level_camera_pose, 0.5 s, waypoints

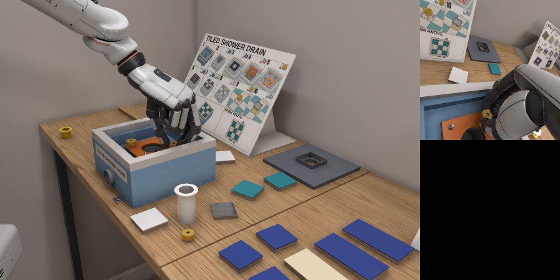R -86 393 872, 0 100 2, 99 1 -13, 14, tips 22 50 176, 34 85 178, 9 86 178, -14 61 79, -31 59 72. Base. Camera 492, 0 41 91, 100 -1 0
R479598468500600502599501487014t500500500i500500500m500500500r500500500l500500500 B500500500

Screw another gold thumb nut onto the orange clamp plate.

R479598468500600500539500408000t500511497i499495498m500494498l501500501
